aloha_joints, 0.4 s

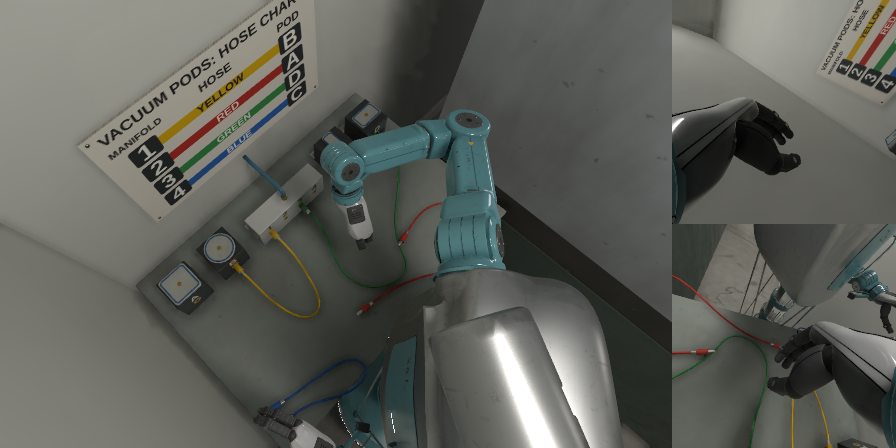R joints -28 64 30 133 97 -100 -73, 207 -363 214, 0 -21 -98, -30 93 -20, 25, tips 15 27 124, 24 67 126, 7 67 125. L joints -23 10 -27 133 -51 -5 34, 374 55 270, 89 -25 -39, -31 32 -89, 25, tips 15 -26 124, 24 -67 126, 6 -67 125. Torso joints 437. Base. Camera 251 -6 1181, 1 -35 -94, -100 -4 1
[-0.396, 0.174, -0.473, 2.327, -0.894, -0.088, 0.600, 0.27, 0.015, -0.026, 0.124, 0.024, -0.067, 0.126, 0.006, -0.067, 0.125, -0.483, 1.113, 0.527, 2.324, 1.699, -1.749, -1.279, 0.26, 0.015, 0.027, 0.124, 0.024, 0.067, 0.126, 0.007, 0.067, 0.125, 0.437, 0.000, 0.000, 0.000]

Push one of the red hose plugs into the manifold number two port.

[-0.397, 0.172, -0.473, 2.327, -0.896, -0.088, 0.600, 0.27, 0.015, -0.027, 0.124, 0.024, -0.067, 0.126, 0.006, -0.068, 0.126, -0.817, 1.053, 0.617, 2.325, 1.515, -1.798, -1.854, 0.26, 0.015, 0.027, 0.124, 0.024, 0.067, 0.126, 0.007, 0.067, 0.125, 0.437, 0.000, 0.000, 0.000]
